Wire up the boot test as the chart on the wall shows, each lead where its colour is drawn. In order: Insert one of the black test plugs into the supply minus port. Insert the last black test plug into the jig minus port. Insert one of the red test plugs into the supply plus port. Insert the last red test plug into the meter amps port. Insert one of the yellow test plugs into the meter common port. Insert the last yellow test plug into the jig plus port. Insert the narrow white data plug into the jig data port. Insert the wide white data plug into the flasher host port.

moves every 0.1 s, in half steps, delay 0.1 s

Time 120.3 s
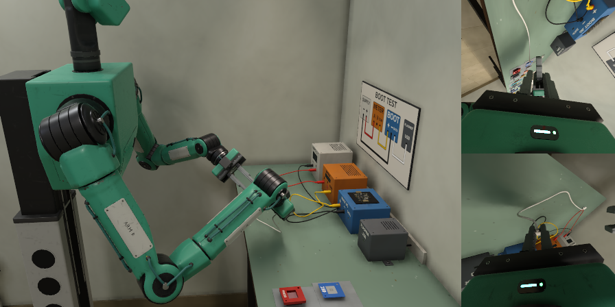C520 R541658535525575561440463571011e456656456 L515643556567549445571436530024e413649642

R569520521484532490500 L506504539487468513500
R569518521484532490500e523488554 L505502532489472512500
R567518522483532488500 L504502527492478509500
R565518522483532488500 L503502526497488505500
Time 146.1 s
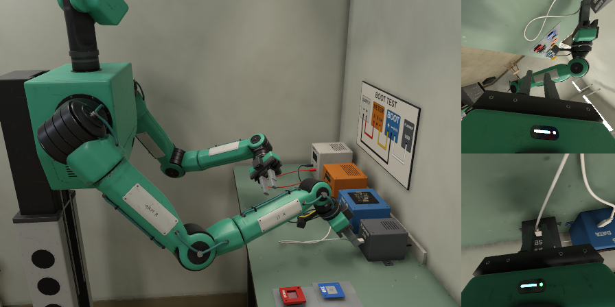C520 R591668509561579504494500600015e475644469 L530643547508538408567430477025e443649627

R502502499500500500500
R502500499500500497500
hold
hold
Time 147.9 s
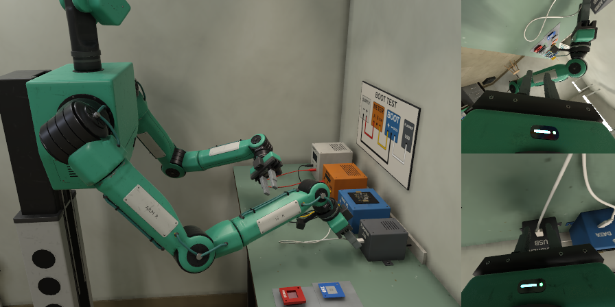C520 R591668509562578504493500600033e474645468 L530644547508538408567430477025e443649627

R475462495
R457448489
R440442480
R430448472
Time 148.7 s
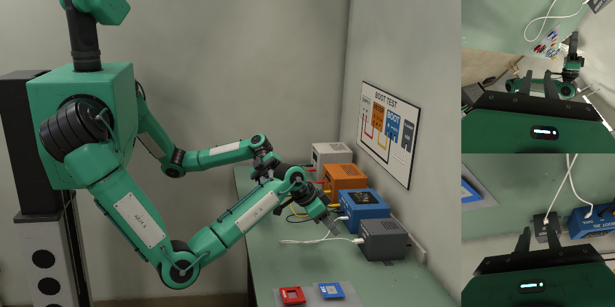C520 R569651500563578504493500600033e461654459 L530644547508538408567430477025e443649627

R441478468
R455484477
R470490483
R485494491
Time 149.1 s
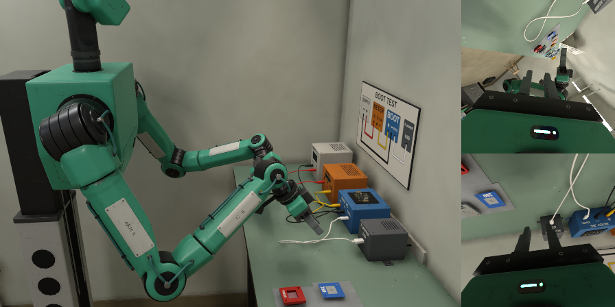C520 R558647494563578504493500600033e455656455 L530644547508538408567430477025e443649627

hold
hold
hold
hold
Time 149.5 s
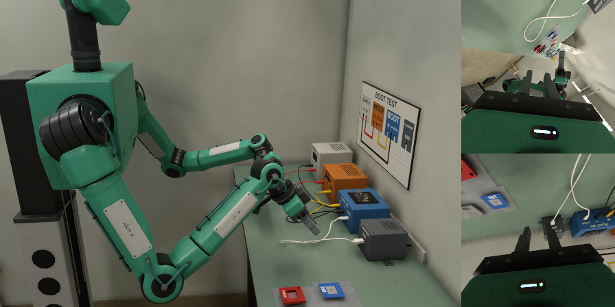C520 R557647494562578504493500600033e455656455 L531644547508538408567430477025e443649627

hold
hold
hold
hold
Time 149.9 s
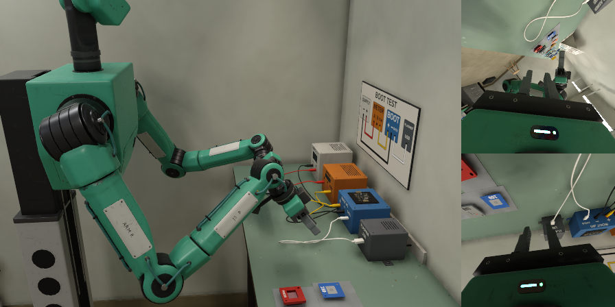C520 R557647494562578504493500600033e455656455 L530644547508538408567430477025e443649627

hold
hold
hold
hold
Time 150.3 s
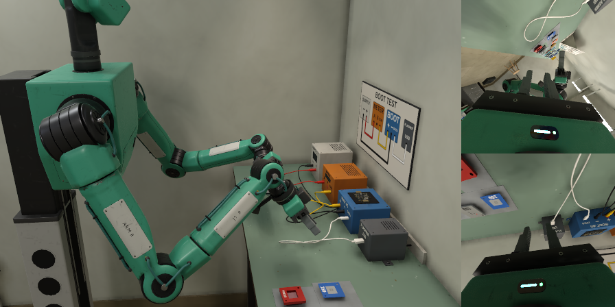C520 R557647494562578504493500600033e455656455 L530644547508538408567430477025e443649627

done
